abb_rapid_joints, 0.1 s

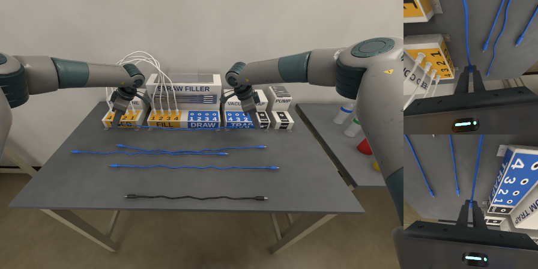R joints 104 17 -121 74 -86 92 -34, 708 -238 95, -2 -47 -88, 100 -7 1, 12. L joints 103 32 -122 76 -95 92 -42, 706 411 94, -5 54 -84, -99 -10 -1, 12. Torso joints 699. Base. Camera 139 3 569, 73 1 -69, 2 -100 0
T_ROB_R: MoveAbsJ [103.8,17.3,-121.0,74.5,-85.7,91.5,-33.5], vmax, fine, tool0;
T_ROB_R: g_MoveTo 11.7;
T_ROB_L: MoveAbsJ [103.5,31.7,-122.2,75.9,-95.2,92.5,-42.4], vmax, fine, tool0;
T_ROB_L: g_MoveTo 11.6;
Set_torso [698.9];
Set_base [0.0,0.0,0.0];

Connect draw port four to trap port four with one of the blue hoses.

T_ROB_R: MoveAbsJ [107.1,23.6,-116.4,76.1,-78.9,92.4,-28.3], vmax, fine, tool0;
T_ROB_R: g_MoveTo 0.0;
T_ROB_L: MoveAbsJ [106.3,34.0,-116.8,73.9,-85.6,96.3,-34.5], vmax, fine, tool0;
T_ROB_L: g_MoveTo 0.0;
Set_base [-0.1,0.0,0.0];
